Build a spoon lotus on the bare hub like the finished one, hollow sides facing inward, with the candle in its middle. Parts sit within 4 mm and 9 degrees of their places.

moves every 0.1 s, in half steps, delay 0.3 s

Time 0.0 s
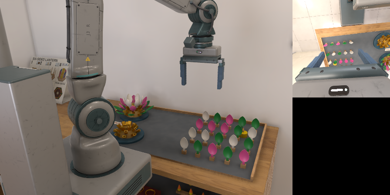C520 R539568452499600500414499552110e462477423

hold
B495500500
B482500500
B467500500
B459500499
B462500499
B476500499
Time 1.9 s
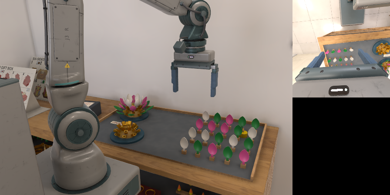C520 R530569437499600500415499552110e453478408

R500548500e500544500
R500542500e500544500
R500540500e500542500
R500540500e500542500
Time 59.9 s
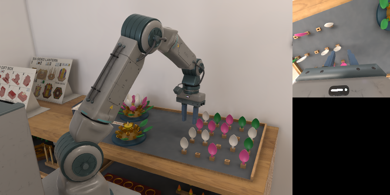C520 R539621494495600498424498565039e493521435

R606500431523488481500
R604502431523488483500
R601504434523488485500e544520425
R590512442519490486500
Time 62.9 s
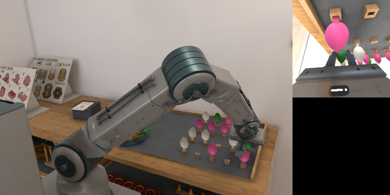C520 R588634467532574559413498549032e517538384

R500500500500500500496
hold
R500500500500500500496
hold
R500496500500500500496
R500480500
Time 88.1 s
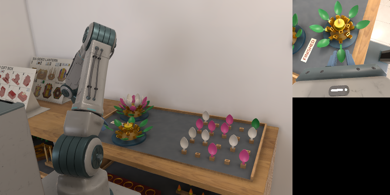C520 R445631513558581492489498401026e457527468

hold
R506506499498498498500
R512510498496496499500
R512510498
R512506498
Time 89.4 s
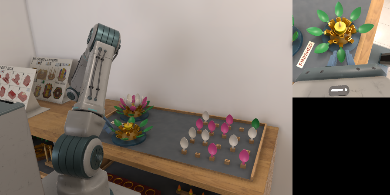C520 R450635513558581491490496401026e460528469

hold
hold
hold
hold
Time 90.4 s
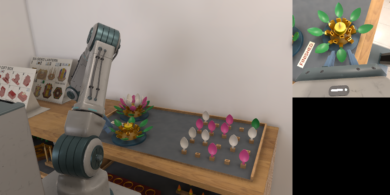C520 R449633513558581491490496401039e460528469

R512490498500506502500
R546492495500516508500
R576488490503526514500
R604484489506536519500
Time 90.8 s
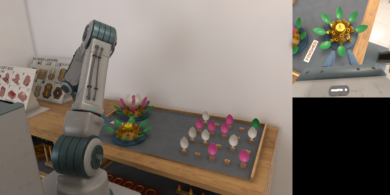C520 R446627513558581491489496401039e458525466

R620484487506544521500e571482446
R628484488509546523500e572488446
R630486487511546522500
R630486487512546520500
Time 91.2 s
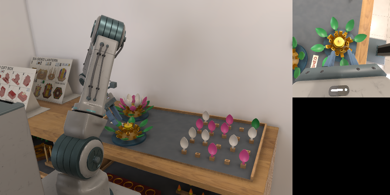C520 R463624511546587482469497405039e466521459

R631488489514546519500
R631492491516546517500
R631492493517546515500
R631494493519546514500e562520467
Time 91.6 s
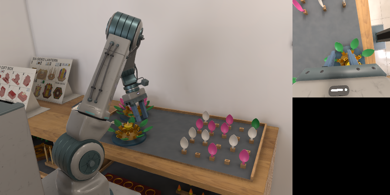C520 R487621509527594477442496418039e480519448

R631496493521548512500e564526466
R633500493522548510500
R632500497522546510500
R634502496524546507500
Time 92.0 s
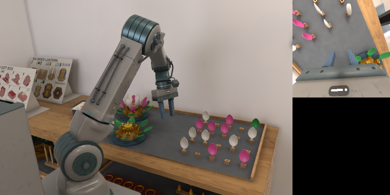C520 R518620507506599485416497446039e492522440

R636504496524546505500
R636504496525548501500
R638506496524548499500
R638510496524546499500
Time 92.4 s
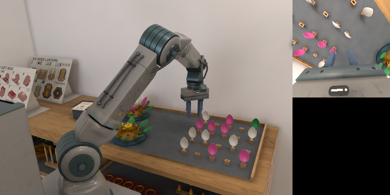C520 R547620506497600501403497478039e505529435

R640512495526546497500
R640512497525546493500
R636514496523546491500
R620516499519540492500
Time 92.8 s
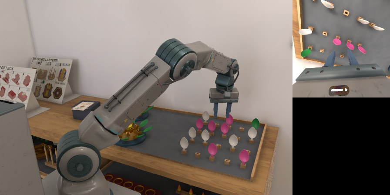C520 R576622505500598519401498512039e516540432

R598518500515532493500
R562516503511522494500
R532516506505512495500
R512512508
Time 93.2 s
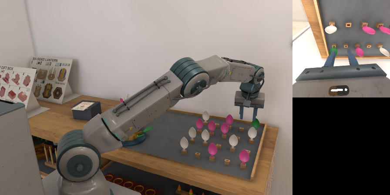C520 R603625504513594532409498542039e525554433

R505510505
hold
R500500502
R498500502
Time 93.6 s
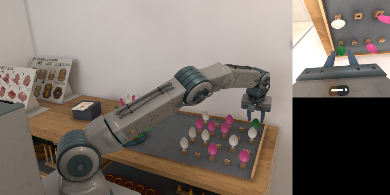C520 R610628505518592534413499549039e528561435

hold
hold
hold
R500504502509500496500
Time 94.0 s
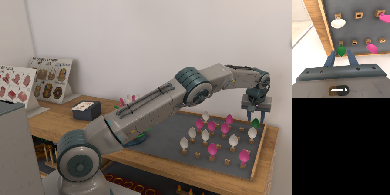C520 R610629506518592534412499548039e528562436

R500508502517500492500
R503512504518500490500e507482458
R504518509516500490500
R504524511515500493500
R504522509511500494497
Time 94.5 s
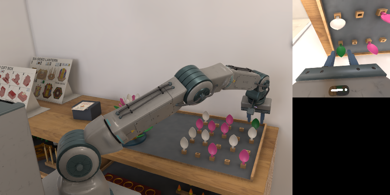C520 R610629506520591537413499548039e528559432

R504516507505500497500
R503508505
R501504504
hold
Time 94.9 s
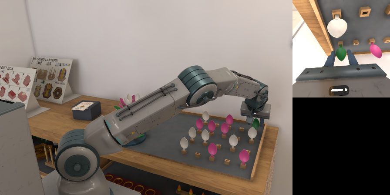C520 R611634508526584548413499549036e530559427

hold
R500500500500500500496
hold
R500500500500500500496
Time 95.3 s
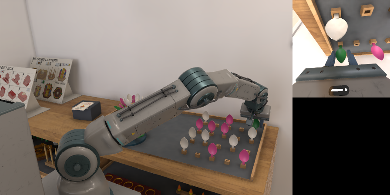C520 R611635509526583549413499549036e530560427

hold
hold
R500500500500500500496
hold
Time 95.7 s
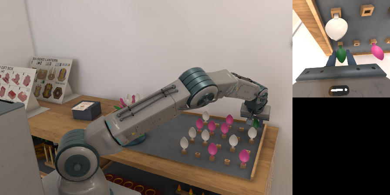C520 R611635509526583549413499549031e530560427

R500500500500500500496
hold
R500496500500500500496
R500480498
R500458498
R500428500500500500496
R498410500
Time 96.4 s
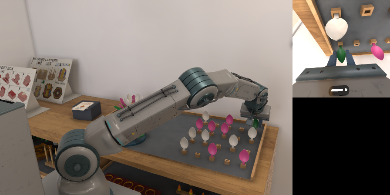C520 R611635509526583549413499549027e530560427

R492426500500498500500
R479458498498492500500
R452484496493478504500
R421490492487464505500
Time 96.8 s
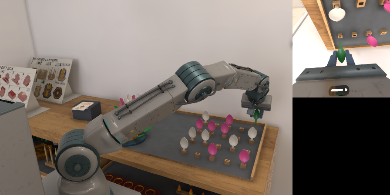C520 R611621508526583549413499549026e528555427

R389492488481450506500
R369494489479440506500
R360496486477436505500
R357496483476434501500e470456482
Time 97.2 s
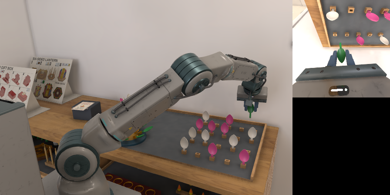C520 R604615508520585548408499539026e525548424

R359498482475434497500
R361500482474434495500
R361502482476434493500
R363502482478434490500
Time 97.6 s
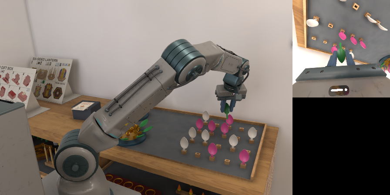C520 R573614505496593536400500491026e519538419

R365504481479434488500
R366506483481434486500
R368510485482434483500e444458508
R370510486486436481500e444462508
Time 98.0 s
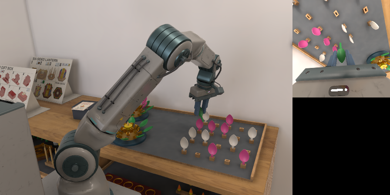C520 R544614501489598516416500446026e509527419

R373512488488436480500
R371514488492436479500
R371516488494434479500
R371516490495434478500
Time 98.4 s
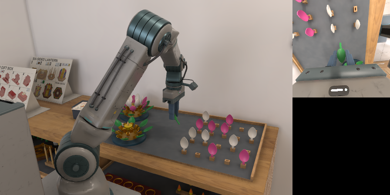C520 R516616497498600500451499413026e497518420

R372518492499436478500
R372522494503436477500
R372524494506436478500
R372524496506438480500
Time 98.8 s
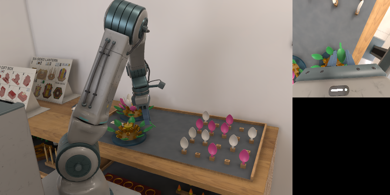C520 R489619495515599498497499400026e482511423

R389528499509446484500e463498528
R412530500508456488500
R447532503505472493500
R476530503504486497500
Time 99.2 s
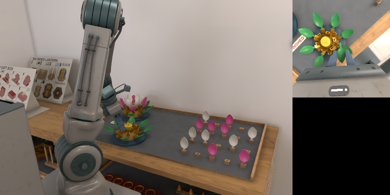C520 R462624493529595512542499409026e467506427

R495520505502494500500
R503508504
R505502503
R505500503
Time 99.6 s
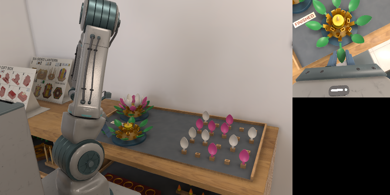C520 R450630494532592523561499421026e465508435

R502500502
hold
hold
R505504503502504498500
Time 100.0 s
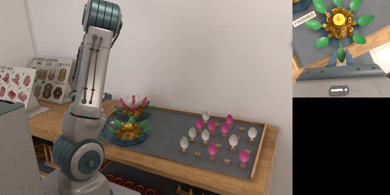C520 R450631494531592524563499422026e466509436

R509508504501506496500
R509508506
R512506508
R512506508
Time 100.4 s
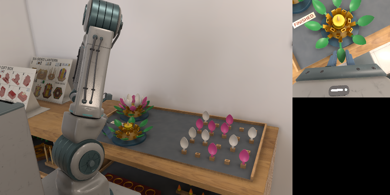C520 R451632495533591524561499421026e466509437

R512508510
R510508510
R509506506
R505504503
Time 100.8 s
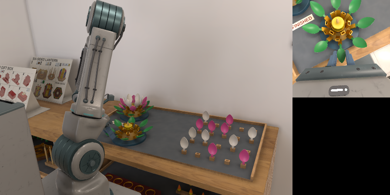C520 R453634496534591523560498420026e468511440

R502502502
hold
hold
hold
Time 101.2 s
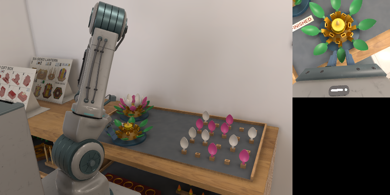C520 R454635497534591524561498420026e469512441

R502500502500500500513
hold
hold
hold
hold
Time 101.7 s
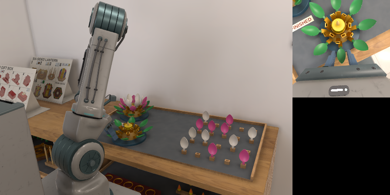C520 R455635498534591523560498420039e469512441

hold
R493482495
R486466491
R483456487
R485460489
R498474490498506500500
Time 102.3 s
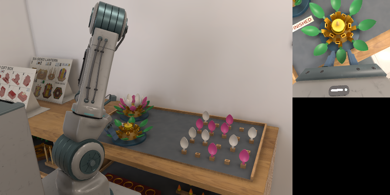C520 R454634498533591523561498420039e468511440

R514490489498514502500
R543500479496532509500e513498483
R570500465493554516500
R596498453492576522500
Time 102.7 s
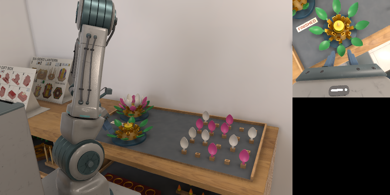C520 R452626495534591523559498420039e462507431

R611496446493590526500
R619496442498596529500
R619494444504598530500
R618494447510600529500e539504453
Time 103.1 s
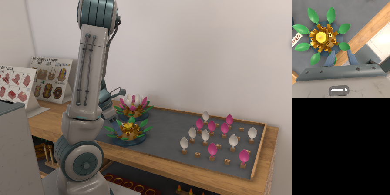C520 R465625488530595507526499404039e466506426

R618494451514600526500
R621494452517598523500
R619494455523598520500
R622492456528598515500
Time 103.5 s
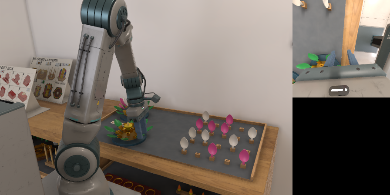C520 R490624477508600495456499410039e472506416

R626492457528598508500
R628492457529596504500
R626494457529594500500
R615500462525584495500
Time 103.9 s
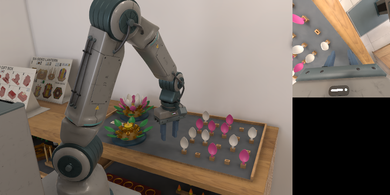C520 R515623467494599512407499463039e479508406

R594510472519568494500
R560522485513542493500
R532528495505520495500
R511524502502508498500
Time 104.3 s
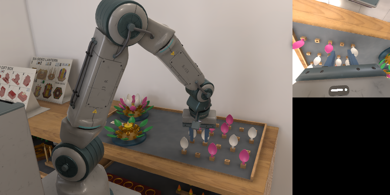C520 R541622459508594532404498530039e483509399

R505512505
R500506502
hold
hold
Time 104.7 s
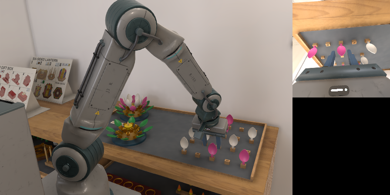C520 R550627457518592534413499549039e488512399

hold
R501504504504500497500
R503512505505500497500
R504524509505498497500
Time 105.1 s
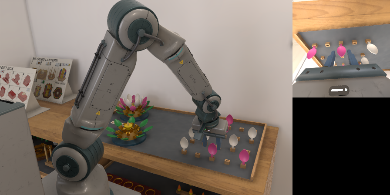C520 R551628457518592534413499549039e489512399

R507532515504498497496
R505528513
R504518507
hold
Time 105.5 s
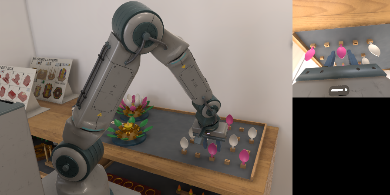C520 R551631458520591538413499549039e491514398

hold
hold
R500500500500500500496
hold
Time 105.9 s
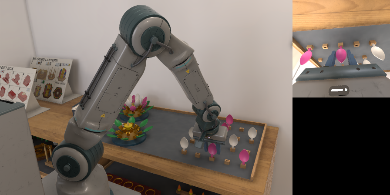C520 R552635460520590538412499548035e495516399

R500500500500500500496
hold
hold
R500500500500500500496
hold
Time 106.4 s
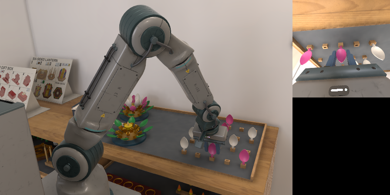C520 R552635460520590538412499548031e495516399

R500500500500500500496
hold
R500490500500500500496
R500472500
R498454500
R498444500500500500496
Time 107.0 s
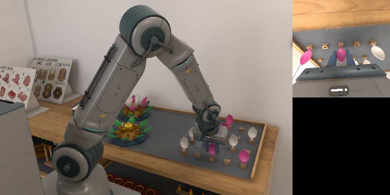C520 R552635460520590538412499548028e495516399

R498454500500504500500
R495476503500508502500
R479492508497520505500
R458494513491540506500
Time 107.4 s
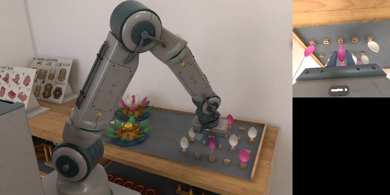C520 R552626460520590538413499548027e489512399

R439490519489556508500e425472571
R433488520490562510500e429478560
R436490515490562512500e442486545
R431490521493568514500
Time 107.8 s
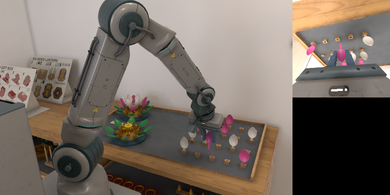C520 R548623461523592532422498562026e481508406

R417492525493576518500
R408494527496582521500
R402496531499590523500
R397498534503594524500
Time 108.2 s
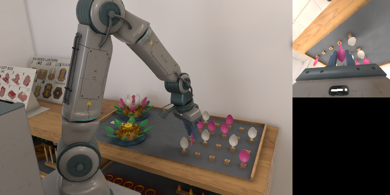C520 R533620465526596513458499591026e468505416

R393500537507594525500
R392500539511594524500
R392502541515596521500
R394506542516596519500
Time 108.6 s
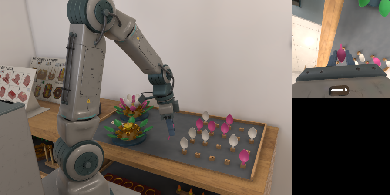C520 R516619471516599499512499599026e462504420

R397508544520594516500
R405510542521590514500
R418510538520578510500
R437510532517560505500
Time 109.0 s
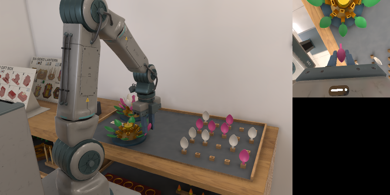C520 R490620480499600503578499562026e457503420

R462508522511538502500
R481508514504518501500
R494508509502506502500
R499506506
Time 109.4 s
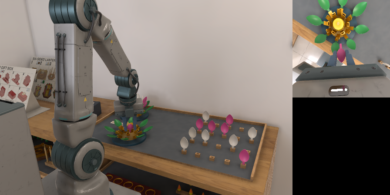C520 R473622488498598517599500510026e452502418

hold
R500502502
hold
hold
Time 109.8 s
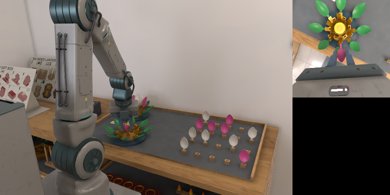C520 R470623490499598520600500502026e452503420

hold
R502504502500500498500
R501510504499498496500
R501510504
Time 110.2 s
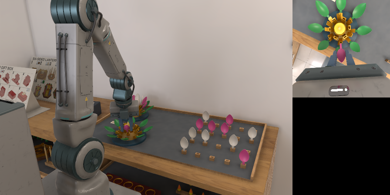C520 R470624491499598520600500502026e452503420

R499506504
R499506506
R500510508
R500512510
